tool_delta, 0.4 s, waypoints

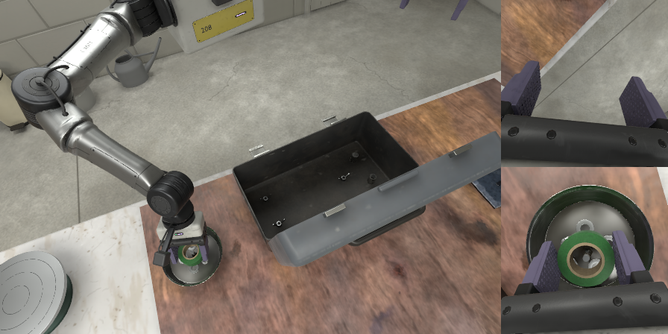R -207 668 188, 4 89 -46, -100 0 -8, 61. L 353 378 622, -10 99 -14, -83 0 55, 94. Camera 732, -8 84 53, 100 10 0

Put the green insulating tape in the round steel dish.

R494500513500500500494 L500500500
